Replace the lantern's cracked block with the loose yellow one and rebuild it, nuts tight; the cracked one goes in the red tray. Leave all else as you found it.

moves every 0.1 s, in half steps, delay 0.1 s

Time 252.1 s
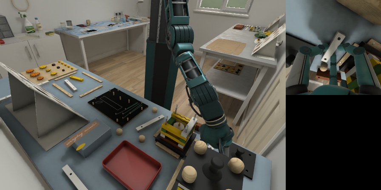C536 R562621328500600500424500564026t500477652i518510652m482510652e538538399

Ri500497499m500497499
Rt500504499i500498500m500498500
Rt500501500i500499500m500499500
Rt500499500i501500500m499500500
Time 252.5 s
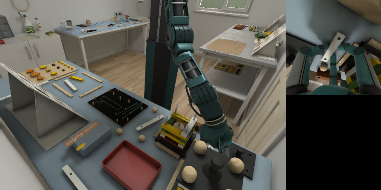C536 R562621328500600500424500564026t500477652i518510651m482510652e538538400

Rt500499500i501501500m499501500
Rt500498499i502501500m498501500
Rt500498499i503502500m497502500
Rt500494499i506504500m494504500
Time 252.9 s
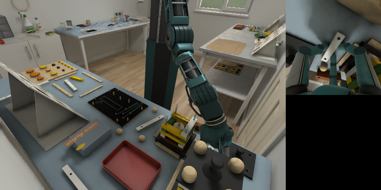C536 R562621328500600500424500564030t500475652i519511651m481511652e538538400

Rt500495501i507504501m493504501
R501500498t500496501
hold
R500500500
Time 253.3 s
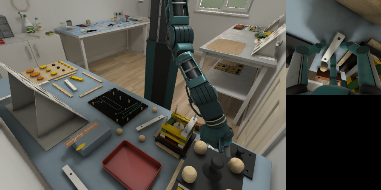C536 R562621328500600500424500564043t500469652i526515652m474515652e538538399

hold
R499496502
R500474500
R500448500
R500424500
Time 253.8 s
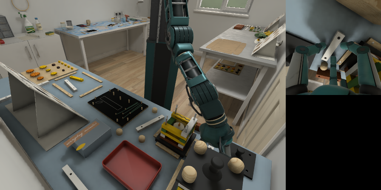C536 R562619328500600500423500564044t500469652i526515652m474515652e538539401

R497406503500498500500
R494392504
R488384509502498501500
R475386521502496501500
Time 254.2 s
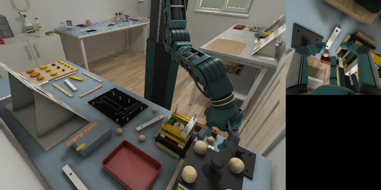C536 R562599328501600499423501564044t500469652i526515652m474515653e537542405

R460398534
R438436552502498501500
R426478563502498501500
R442518547
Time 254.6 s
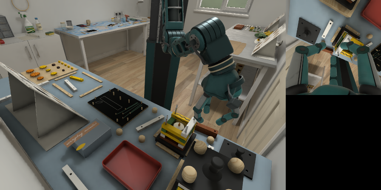C536 R553578335500600499422501562044t500469652i526515652m474515653e533545408

R470540523502498501500
R491532507
hold
hold
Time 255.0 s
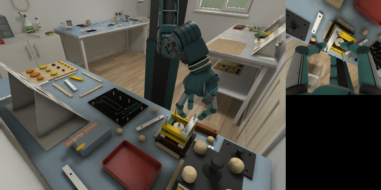C536 R545583343500600500421501561044t500469652i526515652m474515653e530549415

R500500500
R497502501
R500518500
R501536498
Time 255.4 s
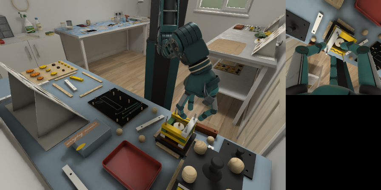C536 R545584342500600500421500561044t500469652i526515652m474515653e530549415

R501544498500498500500
R500544500
R499542502
R499536502500500500500
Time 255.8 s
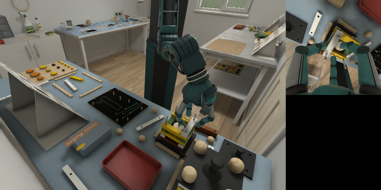C536 R545593342500600500420500561044t500469652i526515652m474515653e530550417

R500522500
hold
hold
hold
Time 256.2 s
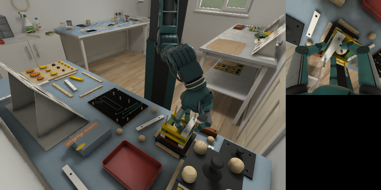C536 R545598342500600500420500561044t500469652i526515652m474515653e530550418

Rt500505500i496498500m504497500
hold
Rt500505500i496498500m505497500
Rt500505500i496498500m505497500
Rt500505500i496498500
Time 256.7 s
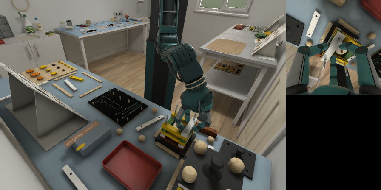C536 R545598342500600500420500561037t500473652i523513652m477513653e530550418

Rt500501499i498499499m502499499
Rt500504498i494497497m506497497
Ri495497498
R500488500
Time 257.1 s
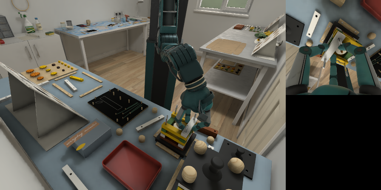C536 R545598342500600500420500561029t500476652i520511652m481511652e530550418

R500464500i498499500m502499500
R500444500t500505499
R500436500
R507444486
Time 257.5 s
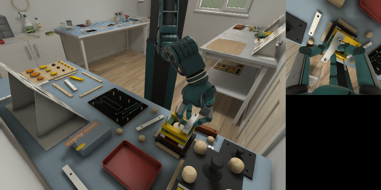C536 R545591342500600500420500560026t500477652i518510651m483510651e530550417

R521464461500502500500
R535500440500504500500
R549540430502504501500
R556572440500504500500i499498499m502498499
